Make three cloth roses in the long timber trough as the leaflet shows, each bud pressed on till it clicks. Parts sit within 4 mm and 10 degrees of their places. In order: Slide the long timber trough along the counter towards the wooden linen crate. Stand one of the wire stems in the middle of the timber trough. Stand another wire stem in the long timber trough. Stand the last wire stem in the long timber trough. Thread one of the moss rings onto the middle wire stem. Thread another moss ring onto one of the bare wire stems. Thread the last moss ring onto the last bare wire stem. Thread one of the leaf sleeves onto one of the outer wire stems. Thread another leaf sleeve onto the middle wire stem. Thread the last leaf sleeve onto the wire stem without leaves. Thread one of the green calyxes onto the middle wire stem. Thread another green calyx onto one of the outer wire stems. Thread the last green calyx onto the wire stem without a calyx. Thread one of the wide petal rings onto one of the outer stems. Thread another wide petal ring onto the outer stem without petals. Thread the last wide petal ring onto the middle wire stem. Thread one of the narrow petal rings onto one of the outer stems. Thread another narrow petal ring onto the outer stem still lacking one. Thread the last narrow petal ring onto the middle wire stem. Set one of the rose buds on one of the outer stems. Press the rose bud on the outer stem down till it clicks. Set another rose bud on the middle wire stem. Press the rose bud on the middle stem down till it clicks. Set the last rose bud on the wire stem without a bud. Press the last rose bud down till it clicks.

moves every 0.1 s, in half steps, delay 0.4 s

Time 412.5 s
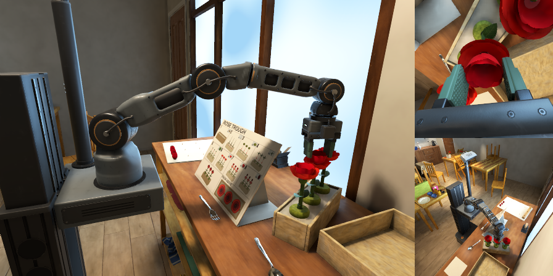C517 R588568426500600500600500504051e503511426

hold
R500502500
hold
hold
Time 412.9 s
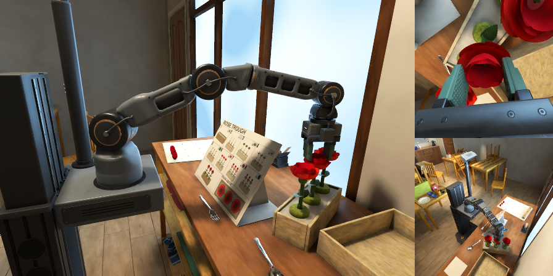C517 R588570426500600500600500504051e503511426

hold
R499476502
R496452504500500500483
R480434521500498500500
R460434540
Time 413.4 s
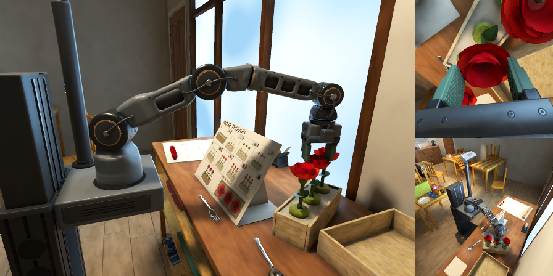C517 R588571426500600500600500504062e503511426

R440434562
R424438576500498500500
R413450588
R408462595499498502500
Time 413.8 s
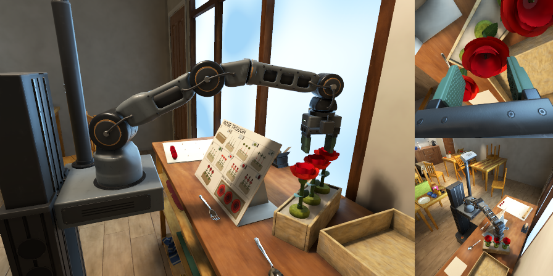C517 R585561429500600500600500505061e499503428

R404474597499498502500
R403482599501496503500
R402490601
R403496599
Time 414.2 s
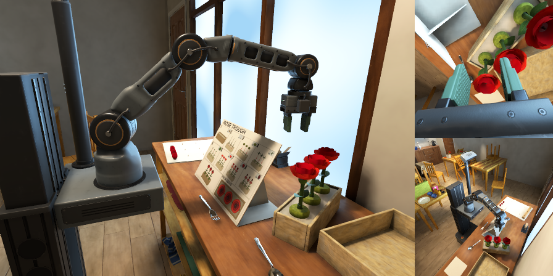C517 R569549445501600500600499506045e483486434

R403500599500498500500
R403502599
R403502599502498501500
R405506600501498503500
